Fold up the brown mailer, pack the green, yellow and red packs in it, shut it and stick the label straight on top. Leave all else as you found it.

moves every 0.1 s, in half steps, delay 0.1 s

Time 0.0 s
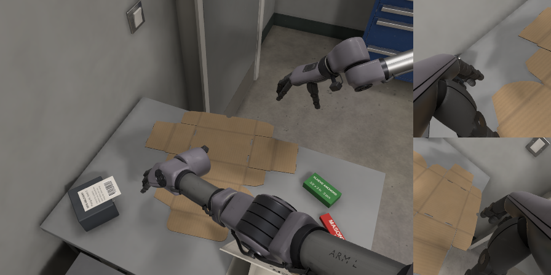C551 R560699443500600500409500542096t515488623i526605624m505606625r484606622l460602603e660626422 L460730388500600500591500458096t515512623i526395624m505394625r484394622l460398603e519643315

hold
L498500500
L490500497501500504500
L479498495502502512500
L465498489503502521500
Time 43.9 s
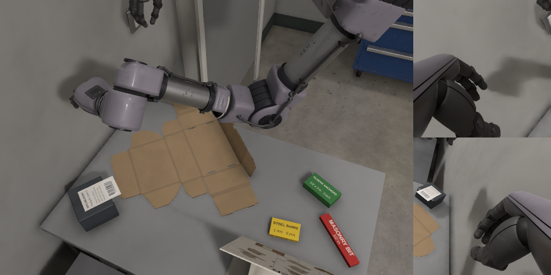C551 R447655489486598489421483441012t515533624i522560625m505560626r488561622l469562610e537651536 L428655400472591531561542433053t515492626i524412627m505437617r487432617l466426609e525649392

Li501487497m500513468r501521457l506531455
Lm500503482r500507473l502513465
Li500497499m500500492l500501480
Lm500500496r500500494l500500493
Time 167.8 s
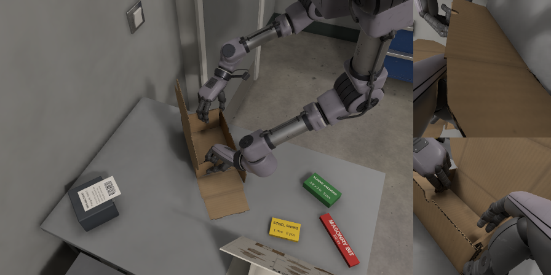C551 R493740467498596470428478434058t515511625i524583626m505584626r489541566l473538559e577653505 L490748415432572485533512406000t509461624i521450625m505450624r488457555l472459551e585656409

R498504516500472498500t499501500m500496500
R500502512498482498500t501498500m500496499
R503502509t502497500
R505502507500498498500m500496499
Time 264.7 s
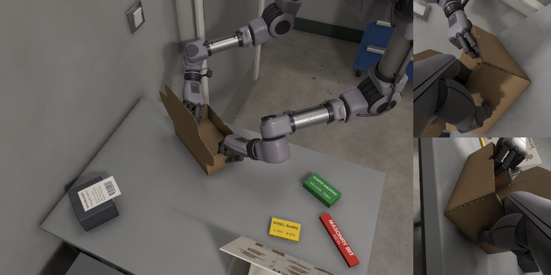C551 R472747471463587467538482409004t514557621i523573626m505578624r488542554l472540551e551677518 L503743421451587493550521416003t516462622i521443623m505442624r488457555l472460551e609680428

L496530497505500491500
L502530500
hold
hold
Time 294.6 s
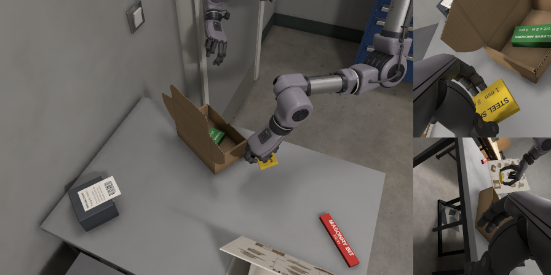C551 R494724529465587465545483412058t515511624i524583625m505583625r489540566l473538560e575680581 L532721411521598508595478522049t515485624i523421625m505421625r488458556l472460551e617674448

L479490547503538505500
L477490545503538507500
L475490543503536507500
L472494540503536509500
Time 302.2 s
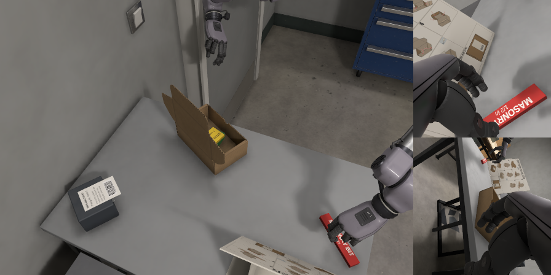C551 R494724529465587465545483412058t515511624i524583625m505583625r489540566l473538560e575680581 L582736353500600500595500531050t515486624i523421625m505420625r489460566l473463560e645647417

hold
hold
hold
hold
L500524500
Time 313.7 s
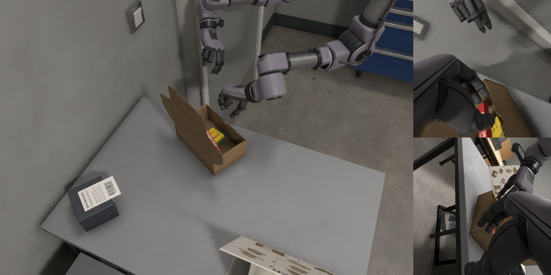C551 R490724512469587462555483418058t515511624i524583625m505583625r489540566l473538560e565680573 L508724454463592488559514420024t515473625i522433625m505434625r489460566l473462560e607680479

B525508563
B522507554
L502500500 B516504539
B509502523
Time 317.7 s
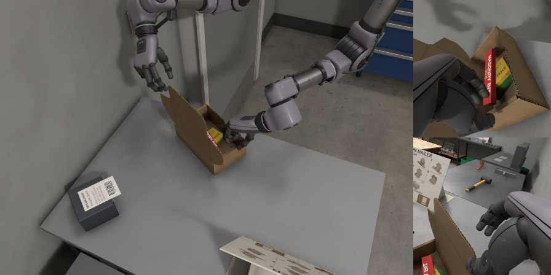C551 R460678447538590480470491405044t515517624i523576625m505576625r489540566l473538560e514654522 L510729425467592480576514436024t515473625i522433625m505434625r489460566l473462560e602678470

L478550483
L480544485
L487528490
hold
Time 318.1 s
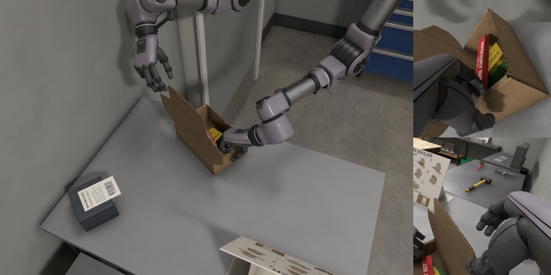C551 R460678447538590480470491405044t515517624i523576625m505576625r489540566l473538560e514654522 L506739421467592480576514436024t515473625i522433625m505434625r489460566l473462560e596676464

L500502500
Lt500497500i500502500m500502500
Lt500494500i500505500m500505500
hold
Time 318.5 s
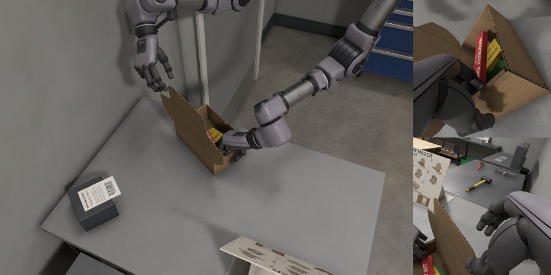C551 R460678447538590480470491405044t515517624i523576625m505576625r489540566l473538560e514654522 L505740421466592480576514436024t515473625i522434625m505434625r489460566l473462560e596675463

Lt500495500i500505500m500505500
Lt500495500i500505500m500505500
Lt500495500i500505500m500505500
Lt500497500i499505500m500500499
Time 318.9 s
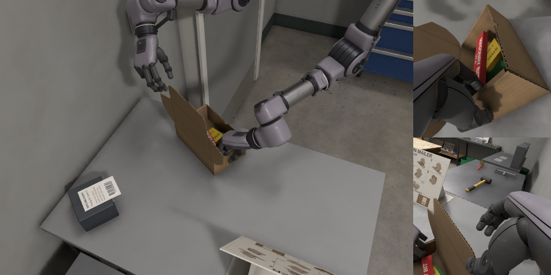C551 R460678447538590480470491405044t515517624i523576625m505576625r489540566l473538560e514654522 L505741421466592480576514436012t515466625i522440625m505440626r489460566l473462560e596675463

Lt501500499i499506500
L500500500i499506500m500500499
Lt501492498i500503499m500504499
Lt502478493i499509496m500510497r500500497l500500498
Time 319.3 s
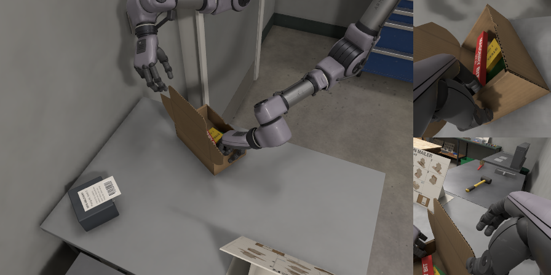C551 R460678447538590480470491405044t515517624i523576625m505576625r489540566l473538560e514654522 L505740421466592480576514436009t515466625i521445626m505439625r489460566l473462560e596675463

Lt504466486i499514493m500515493
L500502500t505464483i499517492m500516492r500500497l500500497
L500514500i499518492m500517491r500500497
L498526500r500500497l500500498
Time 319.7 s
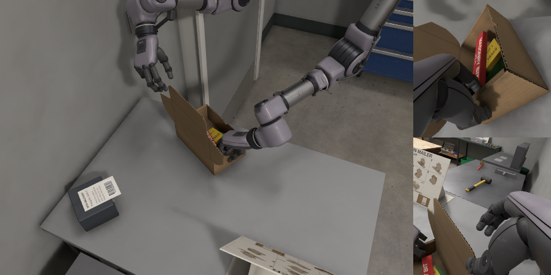C551 R460678447538590480470491405044t515517624i523576625m505576625r489540566l473538560e514654522 L505741421467592480576514436004t514463624i521445625m505441625r489460564l473462558e596675463

L500526500r500500497l500500498
L500524500502500498500t506466483m500516492r500500497l500500498
L500524500508500489500
R498502500 L498522500513500482500r500499497l500499498
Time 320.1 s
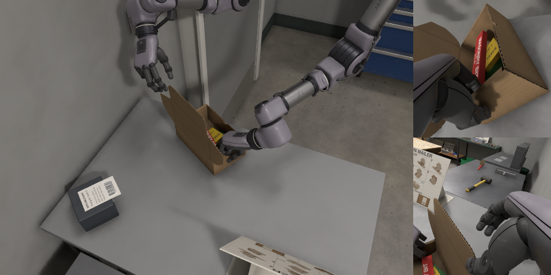C551 R460679447538590480470491405044t515517624i523576625m505576625r489540566l473538560e514654522 L505741421466592480576515436003t513462624i521446625m505441624r489460560l473462555e596675463

R498518502 L496522497515500478500
R500538502 L498522498518500476500
R501550504 L498524498518500476500r500499499l500499498
R502546502 L498524498518500476500
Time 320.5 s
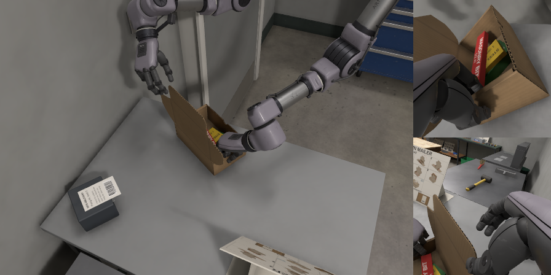C551 R460683447538590480471491405044t515517624i523576625m505576625r489540566l473538560e515655522 L505741421478597490577511437003t513462624i521446625m505441624r488459557l473461553e589671458

R502528502 L498524500518500476500
L500524500515500478500r500499499l500499499
L502522500510498485500
hold
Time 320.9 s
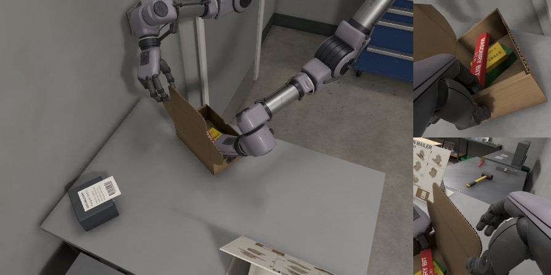C551 R461689447538590480470491405044t515517624i523576625m505576625r489540566l473538560e516656523 L504741421493600501578507438003t512462624i521446625m505442623r488458556l472460552e581664450

R500500502
hold
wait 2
R498498502
hold
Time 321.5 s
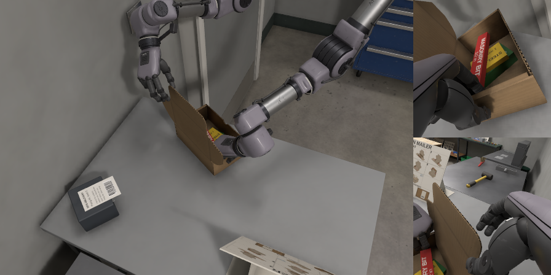C551 R461689447538590480470491405044t515517624i523576625m505576625r489540566l473538560e515656523 L504741421494600502578506438003t512463624i521446625m505442623r488457556l472460551e580663450

R500498502
R500498502
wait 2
R520498517
R538498532
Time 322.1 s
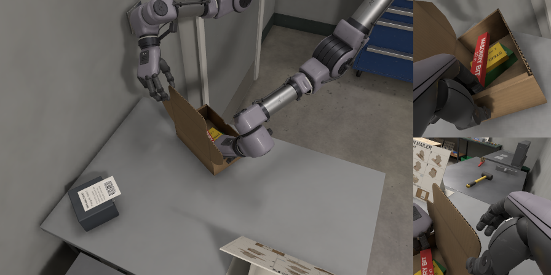C551 R460689447538590480470491405044t515517624i523576625m505576625r489540566l473538560e515656523 L504741421494600502578506438003t512463624i521446625m505442623r488457556l472460551e580663450

R551500540
R549500538
R551510538
R549526538
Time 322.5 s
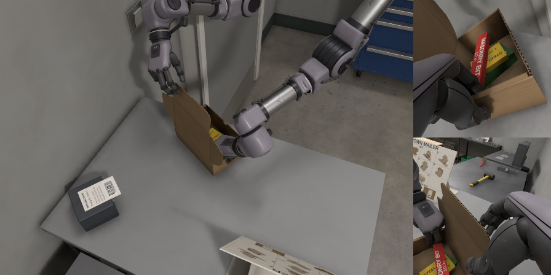C551 R469688454537591480470491405045t515517624i523578626m505576625r489540566l473538560e524664528 L504741420494600502578506438003t512463624i521446625m505442623r488457556l472460551e580663450

R542544533i500496499 L506522503503500494500
R533562525
R520572517i499495500
R509578509
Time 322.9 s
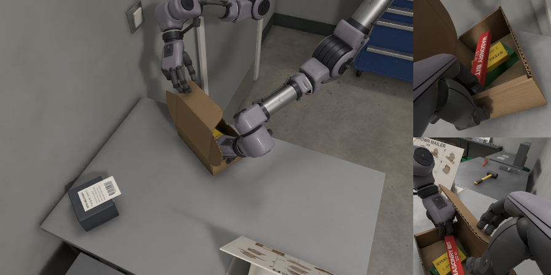C551 R477694460537590478470490405046t515517624i523577625m505578624r489540566l473538560e533671534 L504741420493600501578506438003t511463624i521447625m505442623r488457556l472460551e580664450

R492578499i500500501m500498502
R480566487i500501500
R471544479m500501502
R472528482
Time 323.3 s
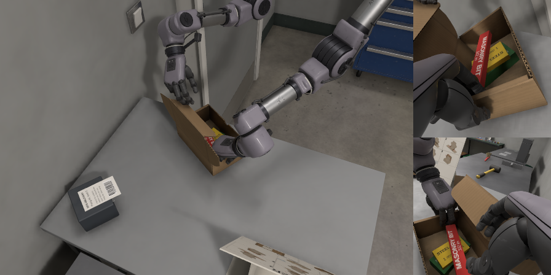C551 R476708459538590479471491405043t515517624i523576626m505575625r489540566l473538560e532671534 L504741420494600502578506438003t511463624i521447625m505442623r488457556l472460551e579663450

R481514489
R496502501m500502500
R521492532
R542482559m500502500
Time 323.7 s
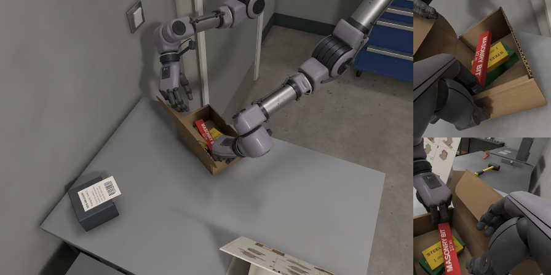C551 R472711457538590480471491405044t515517624i523576625m505575626r489540566l473538560e528668532 L504741420494600502578506438003t511463624i521447625m505442623r488457556l472460551e579663449

R555478575
R552478571m500501500
R533486548
R513494520
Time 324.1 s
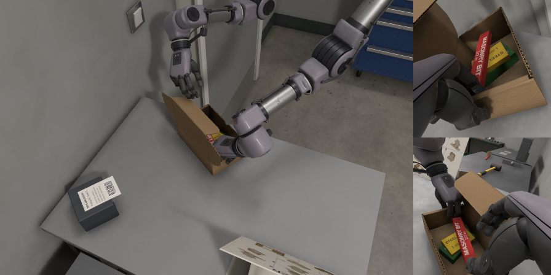C551 R482707470537591480470491405045t515517624i523576625m505577626r489540566l473538560e539676543 L504741420494600502578506438003t511463624i521447625m505442623r488457556l472460551e579663449

Rm500500499
hold
Rm500499499
hold
R502502500
Rm500500501
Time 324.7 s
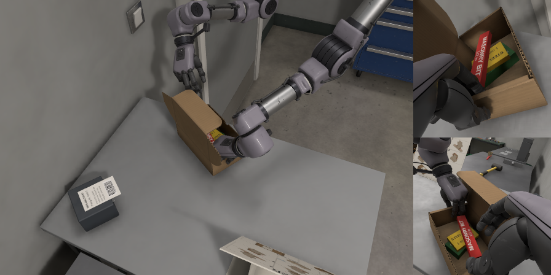C551 R484706472538590480470491405044t515517624i523576625m505576625r489540566l473538560e540677545 L504741420494600502578506438003t511463624i521447625m505442623r488457556l472460551e579663449

R502502502
R502502502
hold
hold
R480486539500504500500m500499500
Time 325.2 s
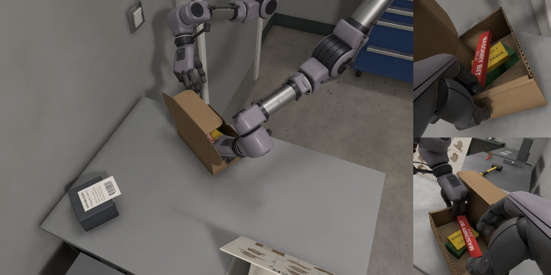C551 R484706472538590480470491405044t515517624i523576625m505576626r489540566l473538560e540677545 L504741420494600502578506438003t511463624i521447625m505442623r488457556l472460551e579663449

R456468574498508502500t500506500i500497500m500496499r500500499l500500499
R440450588498512500500t501514498i499493499m500493498r500500497l500500497
R438444563499516496500t501522495i499489498m500489496
R432444520499520494500t500499500i500501500m500501500r500500501l500500501
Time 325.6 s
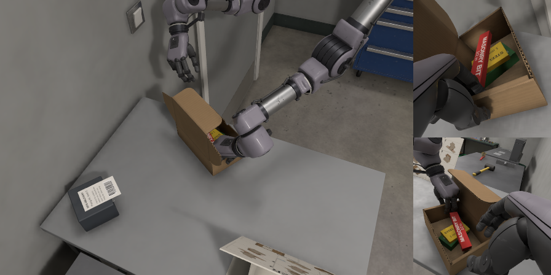C551 R476701483536590477466490407036t515522624i523573625m505573625r489540565l473538559e534677557 L504741420494600502578506438003t511463624i521447625m505442623r488457556l472460551e579663449

R430452471500524490500t499490502m500505502l500500502
R438470432502522488500
R449492409504518488500
R464524407505510491500
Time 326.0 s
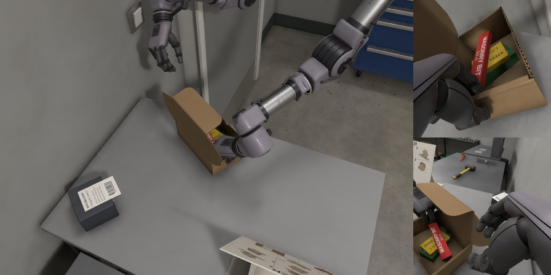C551 R462691480538588471451493413037t515521624i523574625m505573625r489540566l473538560e523672554 L504741420494600502578506438003t511463624i521447625m505442623r488457556l472460551e579663449

R467550422507506493500
R464572472507504497500
R461580516504504499500
R477576531
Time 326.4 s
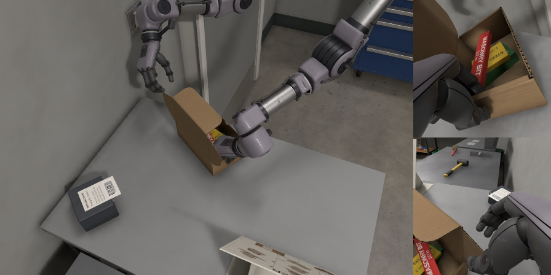C551 R455699465542586472446499416040t515519624i523574625m505574626r489540566l473538560e517665538 L504741420494600502578506438003t511463624i521447625m505442623r488457556l472460551e579663449

R495566517
R505560507
R509554509
R525534520
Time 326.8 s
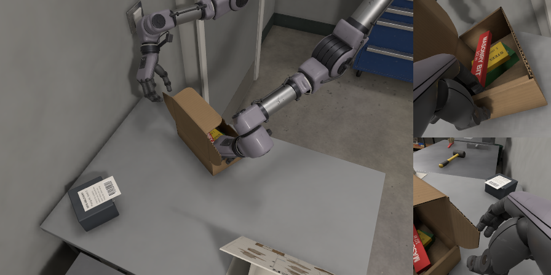C551 R452714469543586473445500416040t515519624i523574625m505574626r489540566l473538560e515664540 L504741420494600502578506438003t511463624i521447625m505442623r488457556l472460551e579663449

R545518533
R560512533
R565512524
R568512508
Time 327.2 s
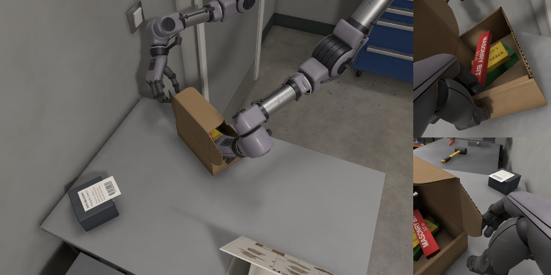C551 R459718474542587472445500417041t515519624i523577625m505574626r489540566l473538560e523671546 L504741420494600502578506438003t511463624i521447625m505442623r488457556l472460551e579663449

R564510492i500496500
R554504476
R541498470i500496500
R527492466
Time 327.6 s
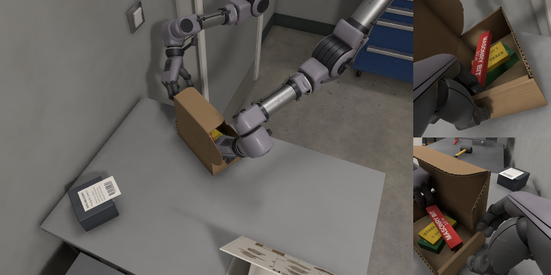C551 R472720473542587472445500417040t515519624i523574625m505574626r489540566l473538560e534676547 L504741420494600502578506438003t511463624i521447625m505442623r488457556l472460551e579663449

R515492470
R488490498i500501500
R465488529
R452486547i500503501
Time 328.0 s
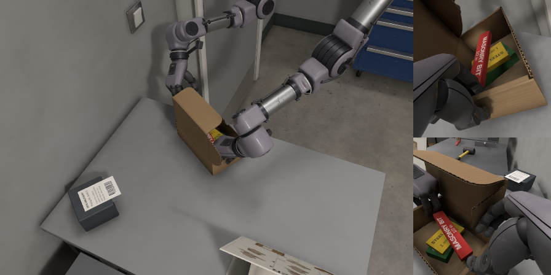C551 R475718468542586473445500416039t515519624i523571625m505574626r489540566l473538560e536675542 L504741420494600502578506438003t511463624i521447625m505442623r488457556l472460551e579663449

R454486550
R464482565i500502500
R476480575
R489488557
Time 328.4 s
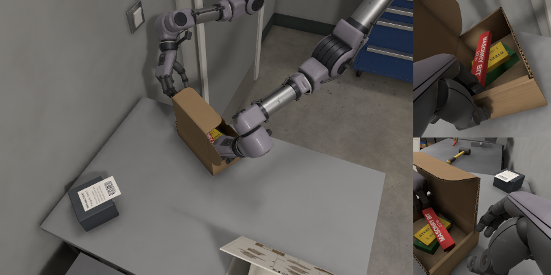C551 R466715478542586472445500416040t515519624i523574626m505574626r489540566l473538560e529674551 L504741420494600502578506438003t511463624i521447625m505442623r488457556l472460551e579663449

R497496522
L509522505
hold
hold
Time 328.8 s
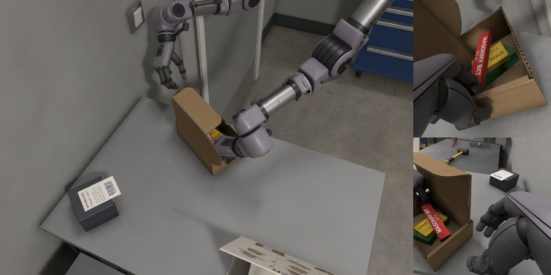C551 R464713485542586472445500416040t515519624i523574625m505574626r489540566l473538560e527675557 L504741420494600502578506438003t511463624i521447625m505442623r488457556l472460551e579663449

R511500524498490510500t500502500i500498500m500498500 Lt508463481i499517491m500516493
R522498544497478520500t500505500i500495500m500495500 Lt509462480
R526498544494474523500t500505500m500495500
R524498530494472523500t500505500i500495500m500494500
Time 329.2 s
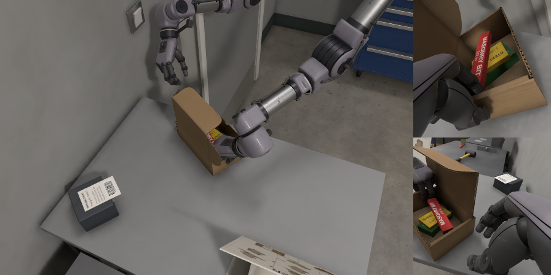C551 R466713491536590475454494411034t515522624i523571625m505571626r489540566l473538560e529676562 L504741420494600502578506438003t511463624i521447625m505442623r488457556l472460551e579663449

R521500519494472523500t500504500i500495500m500495500
R522500515494472523500t500504500
R521502511494472523500t501509498i500496499m500496498r500500499l500500499
R521502509494472523500t500501500i500499500m500499500r500499500l500500499
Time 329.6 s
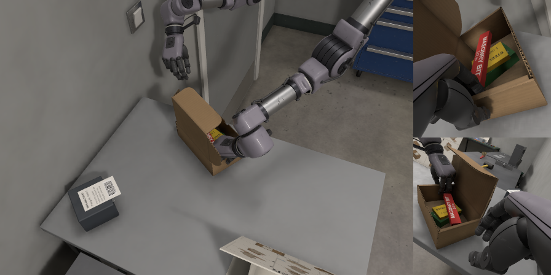C551 R470712494525594477474484405024t515527624i522566625m505565626r489540566l473538560e532677569 L504741420494600502578506438003t511463624i521447625m505442623r488457556l472460551e579663449

R519502507494472525500t499500500l500499500
R519502505492472525500t499497501m500501501r500500501l500500501
R520504503492474523500m500501500
R518506501492474525500
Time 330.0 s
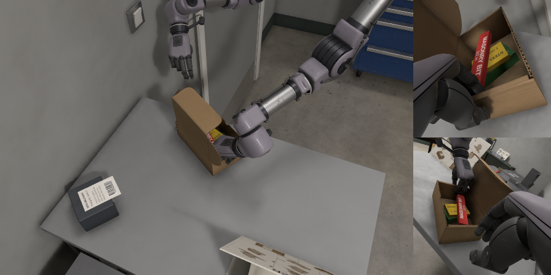C551 R474713495512596476498476403022t515528624i522565625m505565625r489540566l473537560e535678571 L504741420494600502578506438003t511463624i521447625m505442623r488457556l472460551e579663449

R517506496492474525500
R517508493492474525500
R516510490492474525500
R516510486492474527500
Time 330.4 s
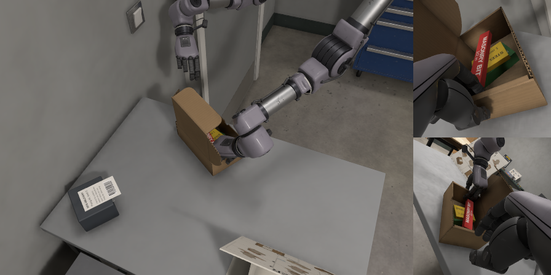C551 R477714493499596472521473406023t515528624i522565625m505565625r489540567l473538560e538679571 L504741420494600502578506438003t511463624i521447625m505442623r488457556l472460551e579663449

R515514482490476527500
R516518474490476525500
R516524462490474525500
R518528446490476525500
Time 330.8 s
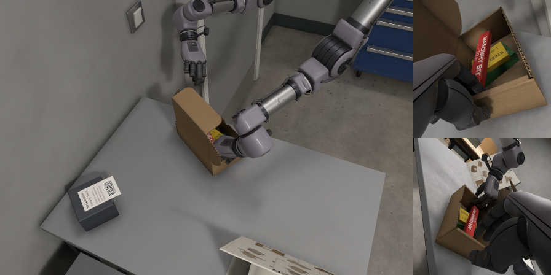C551 R480717488486592464543472414023t515528624i522565625m505565625r489540567l473538560e542680568 L504741420494600502578506438003t511463624i521447625m505442623r488457556l472460551e579663449

R521536430493480519500
R524542421496484514500t500502500i500498500m500498500
R513548443499490508500t501504499r500500499
R500554474t501513496i500494498m500494498r500500498l500500498
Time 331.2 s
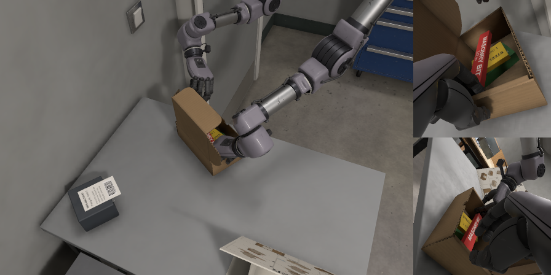C551 R484725473480588457558475422021t515529624i522565625m505565625r489540567l473538560e545680554 L504741420494600502578506438003t511463624i521447625m505442623r488457556l472460551e579663449

R491558493504502503500t500502500i500498500m500498500r500500499l500500499
R493554495t501506499i500497499m500497499r500500499l500500499
R496542497t500493502i500502501m500501501r500500501l500500501
R498532500502500500500t501500500i500499500m500499500
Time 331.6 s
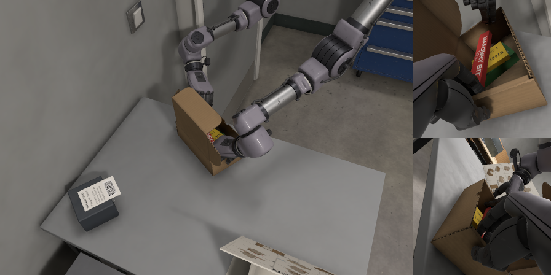C551 R482736470479588458558477422012t515534623i522561625m505561624r489540565l473538559e542678549 L504741420494600502578506438003t511463624i521447625m505442623r488457556l472460551e579663449

R498526498502502502500t501511497i500495499m500494498r500500499l500500499
R498522498502502502500t502521493i499490497m500490496r500500497l500500497
R502520500504502501500t503528488i499486495m500487494
R505520497504502501500t504530484i499486494m500485492r500500497l500500498
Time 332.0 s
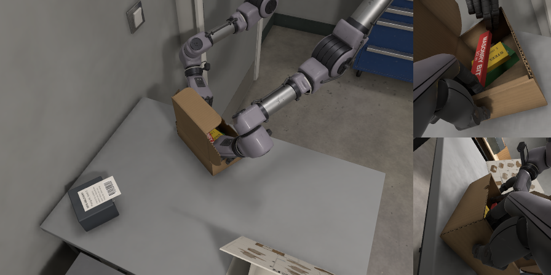C551 R481741470478588459558478421005t515538622i521558624m505559624r489540564l473538557e540677547 L504741420494600502578506438003t511463624i521447625m505442623r488457556l472460551e579663449

R507524495504502501500t505529485i499486494r500500497l500500498
R507530495506502501500t505530485i499485494m500485493l500500498 L509522507
R509534495506502501500i499486494r500500497l500500498
R509540493506502501500l500501498
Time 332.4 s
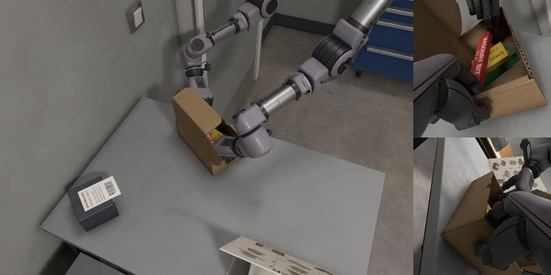C551 R481741470476589461557481420003t514539622i521557624m505558623r489540560l473538555e541677546 L504741420494600502578506438003t511463624i521447625m505442623r488457556l472460551e579663449

Rr500501497l500501498
Lt507470487i499513494m500512495
Rr500501498l500501498 L509516507495502503500t502489497i500505499m500504499
L509508505490506511500t500501500i500499500m500499500
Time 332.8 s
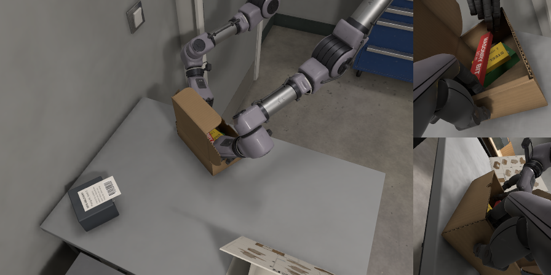C551 R481742470475589462557482420003t514539622i521556623m505557623r488541557l473539553e542677546 L503741420493600502578507438003t511463624i521447625m505442623r488457556l472460551e579663449

L509502505488508514500
Rr500501499l500501499 L506496501488506514500i500499499
L504494499493504509500t501500500i500499500m500499500
Lt501501499i500497500m500497500
